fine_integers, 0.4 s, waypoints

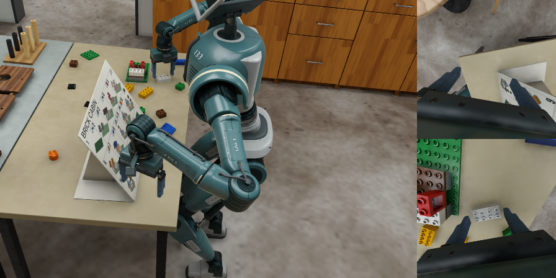R 272 -355 798, 0 1 -100, -89 -46 -1, 74. L 249 419 899, -1 0 -100, 92 -40 -1, 110. Base. Camera 117 1258 1802, -4 -76 -64, -99 -3 10
27213,-35492,79801,-26781,16213,16,7407,24892,41884,89863,-26216,-17185,65,11000,0,0,0

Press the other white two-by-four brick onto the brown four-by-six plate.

27281,-35437,77973,-26752,16298,43,7008,24908,41877,89836,-26357,-16984,59,11000,-10,11,1
